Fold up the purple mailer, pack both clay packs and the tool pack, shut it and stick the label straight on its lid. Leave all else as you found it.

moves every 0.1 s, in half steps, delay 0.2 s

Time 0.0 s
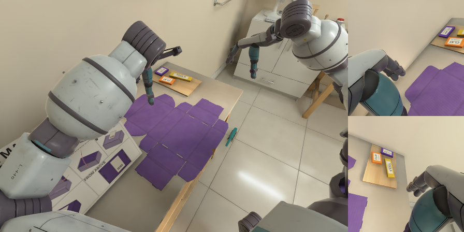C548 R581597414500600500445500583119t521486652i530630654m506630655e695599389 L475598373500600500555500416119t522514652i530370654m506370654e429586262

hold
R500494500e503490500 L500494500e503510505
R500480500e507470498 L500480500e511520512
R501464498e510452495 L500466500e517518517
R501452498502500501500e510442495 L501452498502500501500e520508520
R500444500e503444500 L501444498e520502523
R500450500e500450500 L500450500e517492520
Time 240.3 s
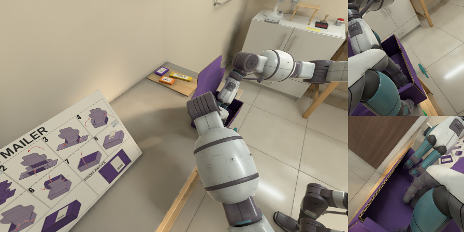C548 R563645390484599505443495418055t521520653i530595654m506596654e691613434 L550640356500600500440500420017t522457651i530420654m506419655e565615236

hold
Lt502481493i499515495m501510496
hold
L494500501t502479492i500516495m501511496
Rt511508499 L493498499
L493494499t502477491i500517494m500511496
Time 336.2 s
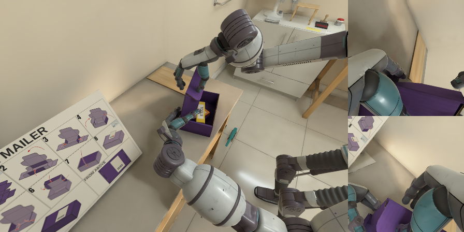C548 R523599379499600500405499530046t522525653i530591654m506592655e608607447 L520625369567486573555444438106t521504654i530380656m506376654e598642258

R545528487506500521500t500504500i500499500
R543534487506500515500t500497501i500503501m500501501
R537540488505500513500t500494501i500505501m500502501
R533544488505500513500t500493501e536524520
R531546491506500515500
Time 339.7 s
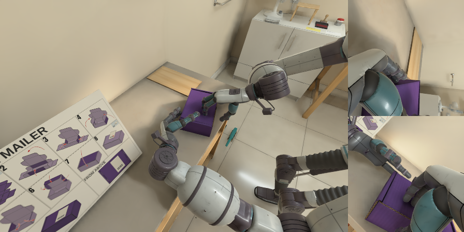C548 R552631371478597507407477530059t521519653i530598654m506599654e637628456 L519625368570483569552446434109t521508653i530381657m506376654e596642261

R500508500i500499500m500498500
Ri500497500m500497500
Rm500497501
hold
R502504500t500497500i500501500m500500501 Lt500503500i500492498m500497500
R502490500500500500500t500493500i500506500m500504501e494492505 L498494496500500496500t500506499i500489497m500494500
R502474500t500494500m500504500e487486505 L495488492499500494500m500494500
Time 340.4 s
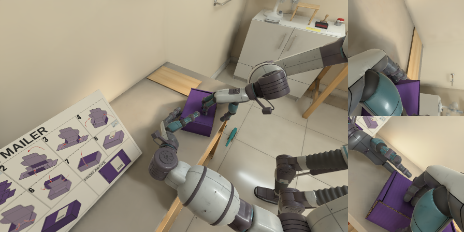C548 R552631371479598507407478530060t521518653i530599654m506600654e636629455 L519625368570483569552446434109t521508653i530381657m506376654e596642261

R502460502500498502500 L495486490497500494500
R502460502500496502500t500501500i500498500m500499499 L497482486498500496500t501499500i500501500m500501500
R496470515502484498500 L490456465m500501500
R487482532503472494500t500503500i500498500 L482436444t500494502i500505502m500503501
R484490540505466489500t500501500 L473450433493496511500t500498501i500502501m500502500
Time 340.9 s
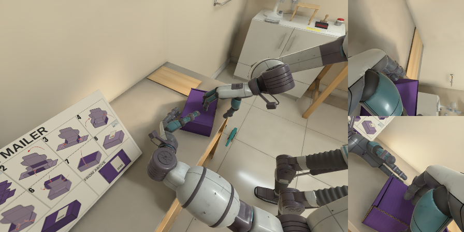C548 R553624371478597507407477528071t521513653i530604654m506603655e634626456 L518622366569481570550443435119t521513652i530371654m506370655e595641259

R484490540503462490500t500505500i500497500m500499500e527452565 L468476431484492522500t500494502i500503501m500501500
R486490540503462490500t500501500i500499500e527450563 L466490429481490528500t500490502i500505501m500501500
R486490540503464490500t500504500i500496500m500496500e526452558 L466496429481488530500t500498500i500501500m500502500
R484490540503464490500t500504500i500495500m500495500 L468498431481488530500t500500499i500502499m500504500
R484488540503462490500 L468498431479488530500t500501499m500504500
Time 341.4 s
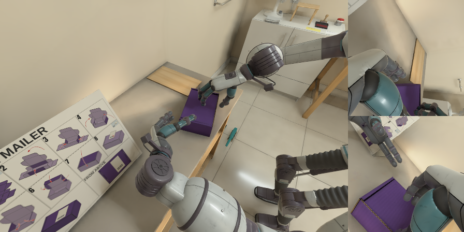C548 R550620380484599506401484497063t521517653i530600654m506601654e639615471 L511613349567497574561445443110t522505654i529377656m506373655e591633246

R484490540503464488500t500504500i500495500m500495500 L469500433479488530500t500498499i500502499m500504499
R484490538503464488500t500503500i500495500m500495500 L469500433479488530500t500496500i500504500m500504500
R484490538503464490500t500503500i500495500 L469500433479488530500i500504500m500505500
R484490538503464490500t500503500i500495500m500496500 L469498433481488530500t500496500i500505500m500505500
R486490538503464488500t500504500m500496500 L471498435481488530500m500505500
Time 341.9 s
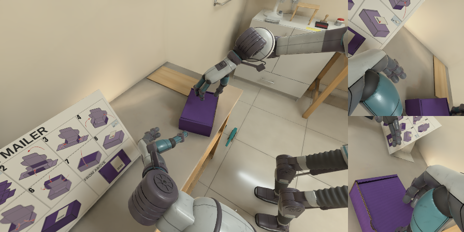C548 R546618391493600506407495464051t521522653i530593654m506594654e643603481 L502614331554530579581456461102t522502653i529381655m506379654e592626232

R486490538503464488500t500504500i500496500m500496500 L471500435479488530500m500501500
R484490538503464490500t500504500i500497500m500496500 L471502433479488530500t500490501i500507501m500504500
R484490538503464490500t500504500i500496500m500496500 L471502435479488530500t500498500i500503500m500503500
R486490536503464488500t500504500i500496500m500496500 L471500435479488530500t500497500i500504500m500505500
R486490536505464487500t500504500i500496500m500496500 L471500435479488530500t500499499i500502499m500505500
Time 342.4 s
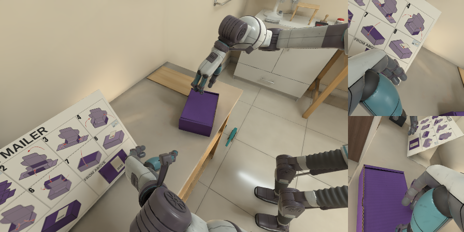C548 R543616400500600508422505437041t522526653i530587654m506588654e642595485 L493614314535555576593473476093t522498653i529386655m506384654e597619219

R486492536505464489500t500504500i500496500m500496500 L471502435481488530500i500503500m500505500
R486492534505466489500t500504500i500498500 L473504435481488530500t499497500i500504500m500505500
R490494521503480492500t500502500m499500500 L482502429481492532500i500502500m500501500
Rt500507499i500495499m500498500 L496502424484496534500t500492500i500506500m500502500
Rt500501500i501500500m500499500 L503502417484498536500t500500499i500501500
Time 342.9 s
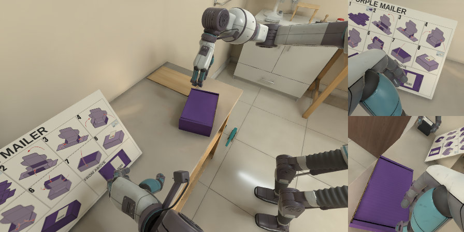C548 R539613411506599513452514413028t522532653i530581654m506582654e635589484 L483616294506576565600501490079t522492653i529393655m506392654e604615209

Rt500501500i500499500 L505502417484500536500t500498500i500503500m500505500
Ri500502500 L503502417486500534500t500497500i501503500m500505500
Ri500501500 L503506417486500534500t500495500i501505500m500505500
L503506417486500536500t500496500i500505500m500505500
L503506417486500536500t500496500i500505500m500505500
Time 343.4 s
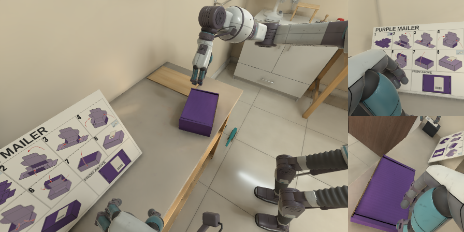C548 R539613412507599514454515412024t522536653i530579654m506581654e634589484 L482616274481582553595529490071t521488653i529397655m506396654e619613197

L503506417486500534500t500496500i500504500m500505500
L503506417484500534500t500496500i500504500m500505500
L503506417484500534500t500496500i500503500m500504500
L503508415486500536500t500496500i500504500m500504500
L503508415486500536500t500496500i500504500m500504500
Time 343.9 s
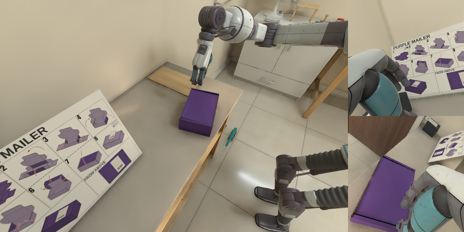C548 R538613412507599514454516412024t522535653i530580654m506581654e634589484 L482617249452577541579559482056t522481653i530405655m506405655e635614192

L501510415486500534500t500496500i500504500m500504500
L501510415486500534500t500496500i500503500m500503500
L500510424485500532500t500496500i500502500
L499506456492500521500t500496500i500503500m500502500
L499502486t500491499i500507499m500504499
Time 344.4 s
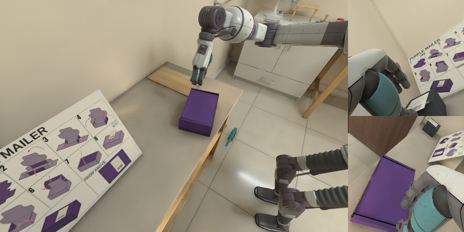C548 R539613412507599514454516412024t522535653i530580654m506581654e634589484 L481618225428562531556578472044t522475653i530411655m506411654e643630203

Lt500501500i500501500m499500500
Lt500502500i500498500
hold
Lt500501500
Li500499500
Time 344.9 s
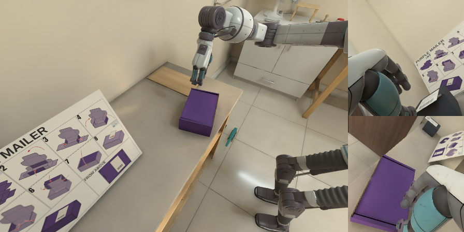C548 R538613412507599514454516412024t522535653i530580654m506581654e634589484 L481618219423556529548582470038t522471653i530414654m506412654e642636210

R502500500
hold
hold
hold
L480528516503500506500t500499500
L455554531505500512500t500495500i500503500m501502500
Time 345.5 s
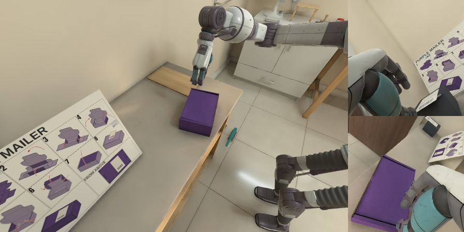C548 R539613412507599514454516412024t522535653i530580654m506581654e634589484 L481618219423556529548582470040t521472653i530412654m505412654e642636210

L438560543507502511500t500497500
L436542545505502508500t500497500i500502500
L452522535t500501500m500501500
L470506521t500499500i500501500e475496511
L487498507t500494499i500504499m500502499
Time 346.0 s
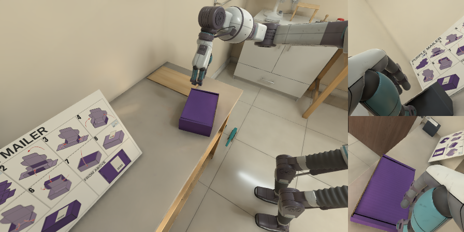C548 R538613412508599514454516412024t522535653i530580654m506581654e634589484 L469629227419549532542587473034t522469653i530415654m506414654e629644226

L496498502t499500500i499500500m499500500
Lt500496500i500502500m500502500
Lt500502501i500499501m500500501
Lt500497500i500503500m500504500
Lt500496500i500504500m500505500
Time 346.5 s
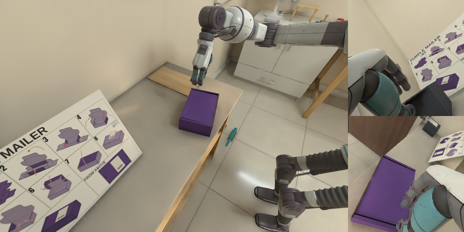C548 R539613412507599514454516412024t522535653i530580654m506581654e634589484 L465630230419549532542587472029t521466653i530417654m506415654e626644228

Li500505500m500505500
Lt500496500i500505500m500505500
Lt500497500i500505500m500505500
Lt500497500i500505500m500505500
Lt500497500i500505500m500505500
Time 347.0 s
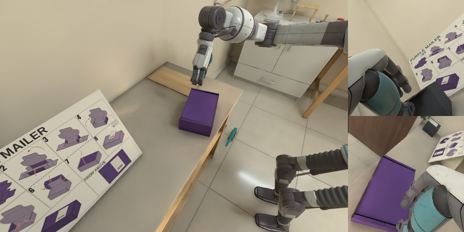C548 R539613412507599514454516412024t522535653i530580654m506581654e634589484 L465630230419549532542587473019t522461653i530423655m506422654e626644228

Lt500496500i500505500m500505500
Li500505500m500505500
Lt499496500i500505500m500505500
Lt499496500i500506500m500505500
Lt500496500m500505500
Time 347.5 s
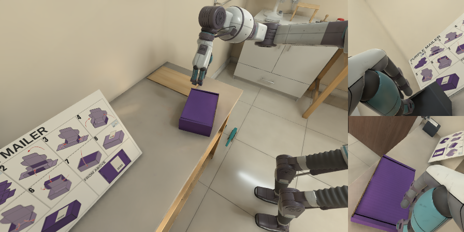C548 R539613412507599514454516412024t522535653i530580654m506581654e634589484 L465630230419549532542587473006t522456653i530430655m506430655e626644228

Lt500499500i500502499m500501500
Lt501495498i500504498m500501499
Lt501489496i500508497m500502498
Lt501486495i500510496m500504498
Lt501488496
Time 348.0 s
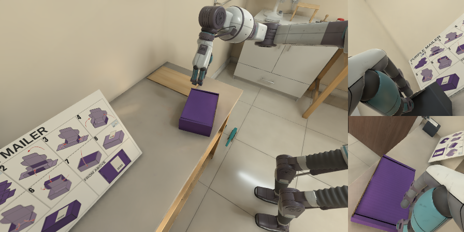C548 R539613412507599514454516412024t522535653i530580654m506581654e634589484 L465629230419549532542587473001t521454653i530433655m506434655e626644228

Li499511496
hold
hold
L508490495
L515478492
L521468490
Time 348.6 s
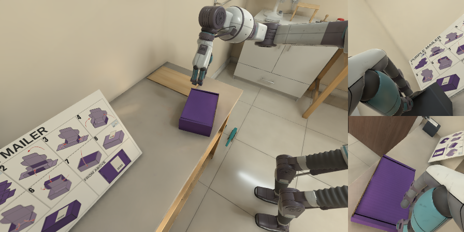C548 R539613412507599514454516412024t522535653i530580654m506581654e634589484 L465629230419549532542587473000t521452652i530433655m506434654e626644228

L525466491
L521468494
L520466496t501493498i500506498
L527444511495500492500t501495499i500505498e535462432
L537418530491500487500e546424386
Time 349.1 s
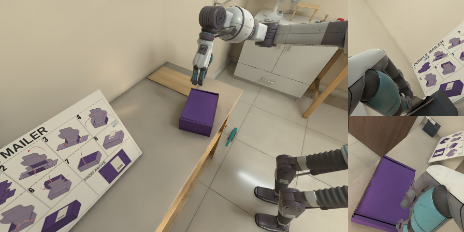C548 R539613411507599514454516412024t522535653i530580654m506581654e634589484 L470623228419549532542587473000t521451652i529436654m506435654e631642222

L544404539490500485500t501493498e544392367
L543410544490500485500t502492497i500506497e533378376
L532440559493498487500t502490496i500507497e519398412
L522472572495496488500e503458470
L519492580497492490500i499508497m501503498e489534529
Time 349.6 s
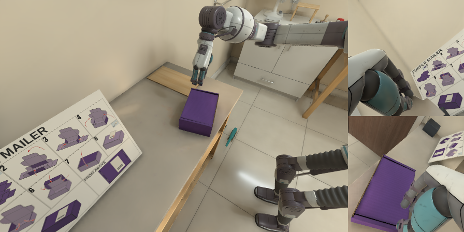C548 R539613411507599514454516412024t522535653i530580654m506581654e634589484 L480602235425560527551579467000t521451652i530436654m506435654e641620195

L520492588497488490500e477582571
L521496598497488488500t501494498i499505498m500502499e467592590
L521494604497486488500t501492498i500506498e458584597
L523496606497486488500t502491497i500507497e456572595
L524496608495486488500t502490497i500508497m500503499
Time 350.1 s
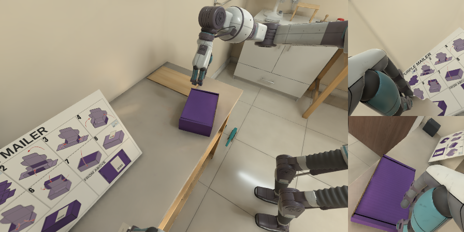C548 R539613412508599514454516412024t522535653i530580654m506581654e634589484 L486598257430569519562572468000t521451652i530436654m506435653e637628203

L522496608495486488500
L522496608495486488500
L524496608495486488500t502490497
L524494608495486488500
L524496608497486486500
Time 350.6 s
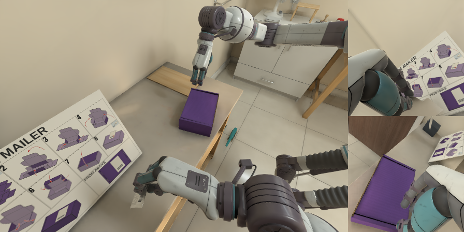C548 R539613412508599514454516412024t522535653i530580654m506581654e634589484 L493598286436576507573564475000t521451652i530436654m506436654e624644229

L522496608497486486500
L522496608495486488500
L524496608495488488500
L524498608495488487500
L521498606495486487500
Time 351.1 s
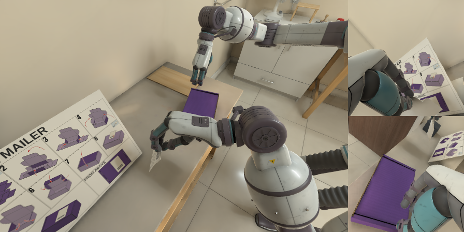C548 R539613412508599514454516412024t522535653i530580654m506581654e634589484 L499597311444583497582555483000t521451652i530436654m506436654e608648256

L527498604497488492500
L546504596501498506500
L565512584502506518500e543526522
L575516576505508524500e545524485
L575518576507510525500e533516468
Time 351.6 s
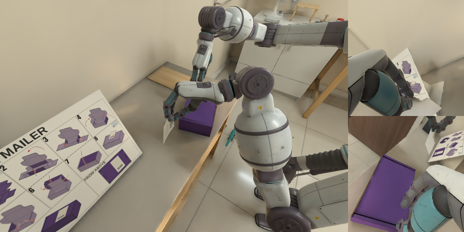C548 R538613412508599514454516412024t522535653i530580654m506581654e634589484 L508597342450586489587549491000t521451652i530436654m506436654e601649282

L573520579505510524500e538518478
L571520581505510524500e548522497
L571518581507510525500e553524504
L573520579505510526500e551524505
L573520579505510526500e534516500
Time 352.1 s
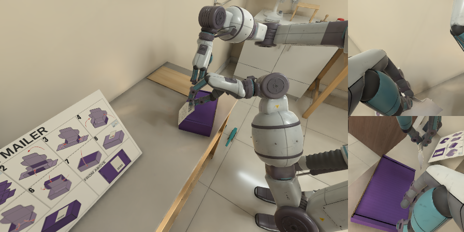C548 R539613411508599514454516412024t522535653i530580654m506581654e634588484 L525600362433574495574566487000t521451652i530436654m506436654e612654280

L571520579505510524500e505502489
L569520579505510524500e502500496
L560518570504510522500e513504505
L535514541503506512500
L509504511
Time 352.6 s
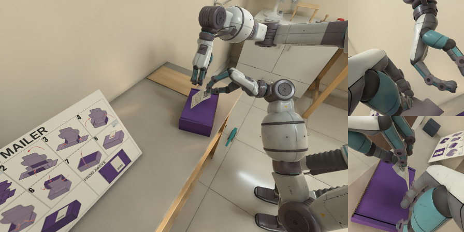C548 R539613412507599514454516412024t522535653i530580654m506581654e634588484 L546604386416554506553584485000t521451652i530436654m506436654e619658281

L498502498500502500500
Lt502494498i499505498
hold
L500506502500502500500
L502526502500506500500m501502499
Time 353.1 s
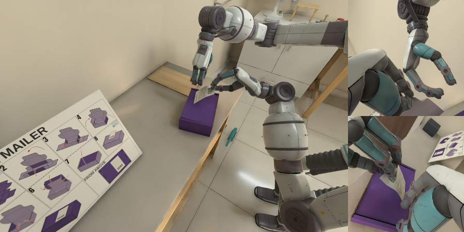C548 R539613411507599514454516412024t522535653i530580654m506581654e634588484 L551606391413549509548587485000t521451652i530436654m506436654e621658281

L502542500500508500500
L502540500e507502473
L500532500e504500483
L500528500e507502489
L500530500e509502489
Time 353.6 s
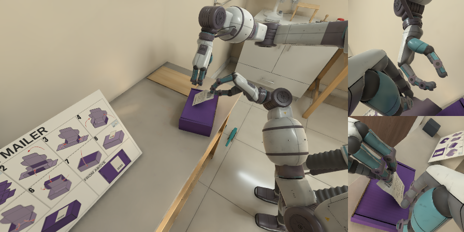C548 R539613412507599514454516412024t522535653i530580654m506581654e634589484 L551612391414549512547587483000t521451652i530436654m506436654e622659276

L500530500e509502489
L500528500e507500491
L500530500e507500491
L500526500
L500514500
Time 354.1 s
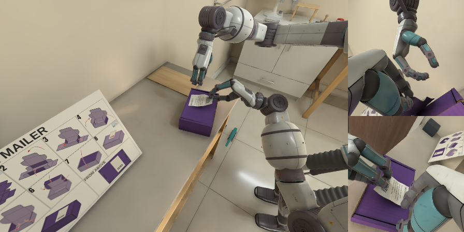C548 R539613412507599514454516412024t522535653i530580654m506581654e634589484 L551620391414549512547587483000t521451652i530436654m507436654e624659273

L500504500
hold
hold
hold
hold
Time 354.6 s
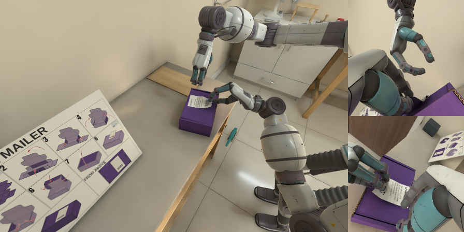C548 R539613412507599514454516412024t522535653i530580654m506581654e634589484 L551624391414549512547587483000t521451652i530436654m507436654e625659271

L500498500
hold
hold
R496510482 L504496496500506500500
R490522467 L508494495500510500500
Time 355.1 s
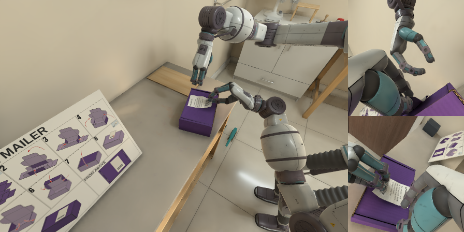C548 R539613412507599514454516412024t522535653i530580654m506581654e634589484 L551624391414549512547587483000t521451652i530436654m506436654e625659271

R488528459 L506498495500508500500
R490528459e482510484 Lt503493498m500501499
R490528461 L500504500
R490526465
R493526477 L500502500
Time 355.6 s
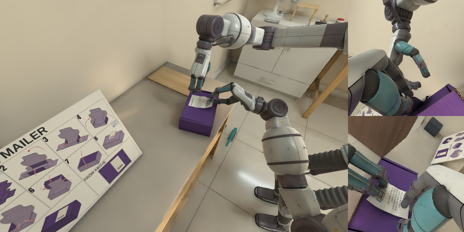C548 R536619403508599514454516413024t522535653i530580654m506581654e631591480 L552623391415549517546587481000t521451652i530436654m506436654e625658268

R497526492
R500526500
R502526502
R500526500
R500526500
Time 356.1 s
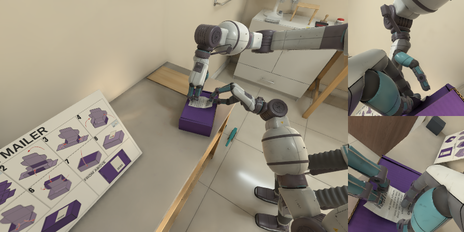C548 R535626399508599514454516412024t522535653i530580654m506581654e629595477 L552624391415549517546587481000t521451652i530436654m506435653e625658268

R500522502i500502501
Rm500502501 Lm500503499
Ri500505502
Ri500506502m500503502
hold
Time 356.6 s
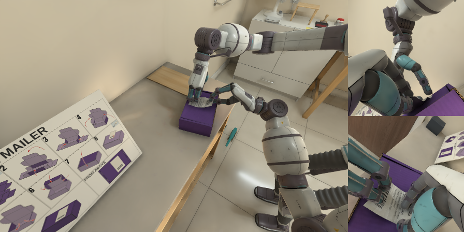C548 R535628398507599513454514412022t522536653i530577653m506579653e630596477 L552624391414549517546587481000t522451652i530436654m506434654e625658267

Ri500507502m500504502
Ri500508503
L496502502
Ri500509503m500505502
Ri500510502
Ri500510502
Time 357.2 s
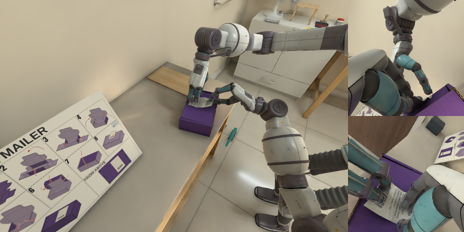C548 R535628398507599512454514412022t522536653i530577654m506579654e630596477 L552624391414549517546587481000t521451652i530436654m506434654e625658267

Ri500511502
R500520502m500504502 Lt502496499i500502499m500502499
Lt501500500i500501500m500501500
Ri500512503m500505502 Lt500501500i500499500m500499500
Li500499500
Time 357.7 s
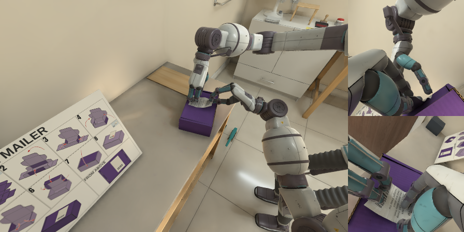C548 R535628398507599512454514412023t522536653i530578654m506580654e630596477 L552624391414549517546587481000t521452652i530436654m506434654e625658268

Ri501513503m500505503 Lt500501500i500498500m500498500
Li500498500m500498500
Lt501505500i500495500m500494500
Ri501513502 Lt501511500i500489500m500490500
Ri500514502 Lt501516500i500486500m500488500
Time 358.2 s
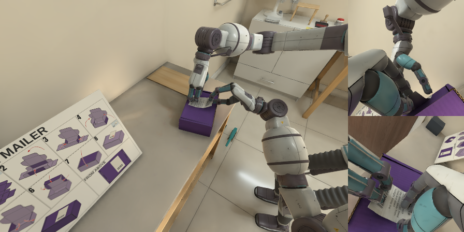C548 R535627399507599513454514412024t522536653i530579654m506581655e630596477 L552624391414549517546587481000t521453653i530434654m506433654e625658268

Lt501515500i500489501
Lt501511500
hold
Ri501513503 L504502500497500492500
Rm499505502 L512500495494500483500t500505501
